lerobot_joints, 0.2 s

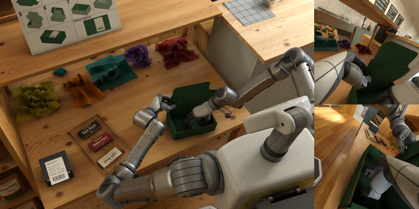R joints 78 40 -124 97 -8 1 80, 510 -30 18, 0 0 -100, 11 99 0, 40, tips 14 25 133, 25 81 135, 6 81 135, -11 81 131. L joints 17 39 -39 113 42 -32 69, 591 82 129, -2 -85 -53, -100 2 0, 0, tips 18 -45 131, 24 -61 134, 7 -62 133, -11 -62 131. Torso joints 803. Base. Camera -277 500 1433, 55 -21 -81, -29 -95 5
{"right_j1.pos": 77.6, "right_j2.pos": 39.7, "right_j3.pos": -123.9, "right_j4.pos": 97.2, "right_j5.pos": -8.1, "right_j6.pos": 0.6, "right_j7.pos": 80.3, "right_grip.pos": 39, "right_thumb_x.pos": 14.3, "right_thumb_y.pos": 24.5, "right_thumb_z.pos": 133.5, "right_index_x.pos": 24.5, "right_index_y.pos": 80.6, "right_index_z.pos": 135.1, "right_middle_x.pos": 6.0, "right_middle_y.pos": 81.1, "right_middle_z.pos": 134.9, "right_ring_x.pos": -11.5, "right_ring_y.pos": 81.5, "right_ring_z.pos": 131.2, "left_j1.pos": 16.7, "left_j2.pos": 39.1, "left_j3.pos": -38.5, "left_j4.pos": 113.1, "left_j5.pos": 41.6, "left_j6.pos": -32.4, "left_j7.pos": 68.7, "left_grip.pos": 0, "left_thumb_x.pos": 17.9, "left_thumb_y.pos": -44.8, "left_thumb_z.pos": 131.1, "left_index_x.pos": 24.0, "left_index_y.pos": -61.1, "left_index_z.pos": 133.9, "left_middle_x.pos": 6.6, "left_middle_y.pos": -61.8, "left_middle_z.pos": 133.5, "left_ring_x.pos": -11.4, "left_ring_y.pos": -61.7, "left_ring_z.pos": 130.9, "t1.pos": 802.6, "forward.pos": 0.0, "left.pos": 0.0, "turn_left.pos": 0.0}

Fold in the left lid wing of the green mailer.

{"right_j1.pos": 76.5, "right_j2.pos": 39.3, "right_j3.pos": -123.8, "right_j4.pos": 96.2, "right_j5.pos": -8.3, "right_j6.pos": 0.8, "right_j7.pos": 79.7, "right_grip.pos": 41, "right_thumb_x.pos": 13.8, "right_thumb_y.pos": 21.9, "right_thumb_z.pos": 134.5, "right_index_x.pos": 24.5, "right_index_y.pos": 78.6, "right_index_z.pos": 136.0, "right_middle_x.pos": 6.0, "right_middle_y.pos": 83.4, "right_middle_z.pos": 135.7, "right_ring_x.pos": -11.5, "right_ring_y.pos": 81.5, "right_ring_z.pos": 131.1, "left_j1.pos": 17.0, "left_j2.pos": 38.7, "left_j3.pos": -38.7, "left_j4.pos": 112.8, "left_j5.pos": 41.5, "left_j6.pos": -32.8, "left_j7.pos": 68.8, "left_grip.pos": 0, "left_thumb_x.pos": 15.9, "left_thumb_y.pos": -63.9, "left_thumb_z.pos": 122.9, "left_index_x.pos": 22.4, "left_index_y.pos": -47.8, "left_index_z.pos": 128.4, "left_middle_x.pos": 6.3, "left_middle_y.pos": -56.3, "left_middle_z.pos": 131.3, "left_ring_x.pos": -11.3, "left_ring_y.pos": -58.1, "left_ring_z.pos": 129.4, "t1.pos": 801.7, "forward.pos": 0.0, "left.pos": -0.1, "turn_left.pos": 0.0}
